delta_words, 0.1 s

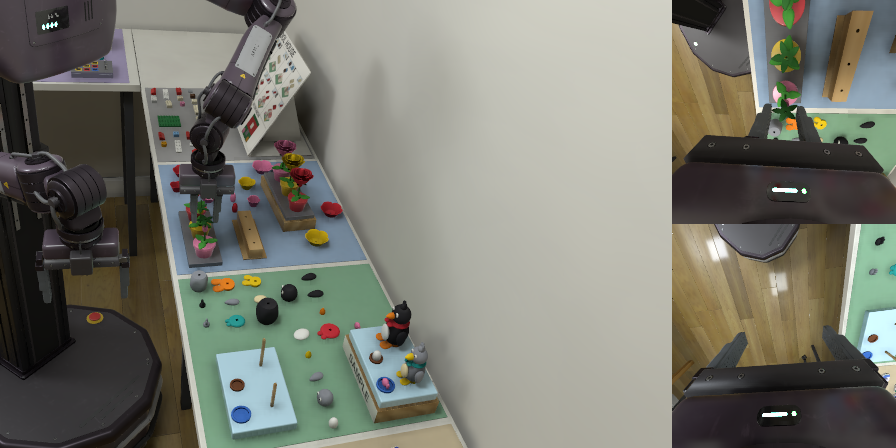R -297 802 804, 0 100 0, 97 0 26, 110. L -148 855 1128, 0 100 0, 97 0 23, 35. Base. Camera 975, 10 59 80, 99 -16 0

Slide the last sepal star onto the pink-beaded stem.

R right 0 L left 1 down 10 away 2 close 2 B500500500
